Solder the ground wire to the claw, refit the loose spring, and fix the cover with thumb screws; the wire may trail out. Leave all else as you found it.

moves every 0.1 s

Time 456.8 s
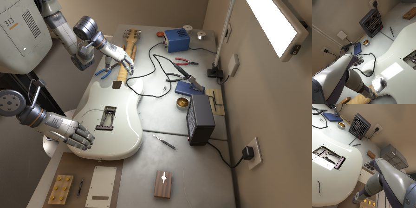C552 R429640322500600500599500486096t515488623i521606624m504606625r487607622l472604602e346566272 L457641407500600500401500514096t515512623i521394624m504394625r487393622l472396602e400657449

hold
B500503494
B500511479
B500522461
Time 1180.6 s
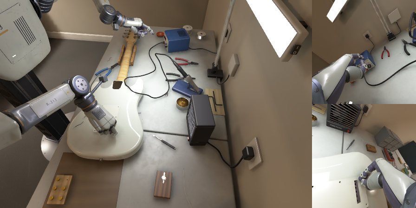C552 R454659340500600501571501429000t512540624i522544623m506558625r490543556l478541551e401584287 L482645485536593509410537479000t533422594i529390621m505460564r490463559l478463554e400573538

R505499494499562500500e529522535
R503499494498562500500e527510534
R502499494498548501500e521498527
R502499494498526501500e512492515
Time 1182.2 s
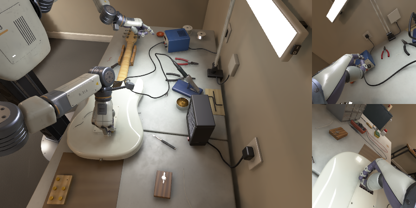C552 R455659341501600502496502400000t511542623i523546623m505559625r490543556l478541551e412588300 L482645485536593509410537479000t533422594i529390621m505460564r490463559l478463554e400573538

R500500500500500500500i501504502m500491496
hold
hold
hold
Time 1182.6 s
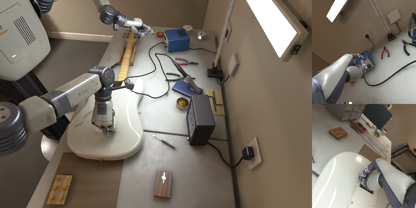C552 R455659341501600502495502400000t512543622i523546624m506560626r490543556l478541551e412588300 L482645485536593509410537479000t533422594i529390621m505460564r490463559l478463554e400573538

R501500495498498501500t503509497i500502500m500492496
R501500492497497501500t501503499i500501500m500497499
R501500492497496501500t500499500m500501500
R501500493498493500500t500499499i501505501m500504500
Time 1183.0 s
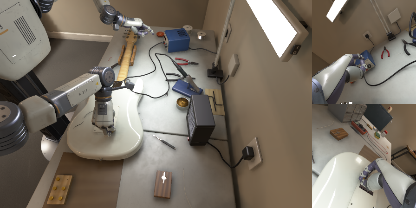C552 R455659340501600500498500400000t511539623i522544622m505559625r490543556l478541551e412587300 L482645485536593508410537479000t533422594i529390621m505460564r490463559l478463554e400573538

R500500494499476500500t501498499i502508501m500506500
R499501496500457500500t503495500i502519503m500506500r500498503l501498502e485484478
R498501496499443500500t504495500i502523503m501500500r500498506l501498505e479478472
R499500498499438500500t504496500i500515502r500498506l500498505e473477467
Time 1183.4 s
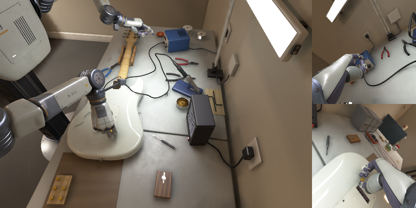C552 R456659339501600500540500409017t513531624i524561624m506565625r490541559l479540553e407583294 L482645485536593509410537479000t533422594i529390621m505460564r490463559l478463554e400573538

R499499499499438500500t503497500i500503501r500500503
R499499500500438500500i500497501r500500502l500500502e462483465
R499499500500438500500t500501501r500500502
R499499500500438500500l501500502e463480473
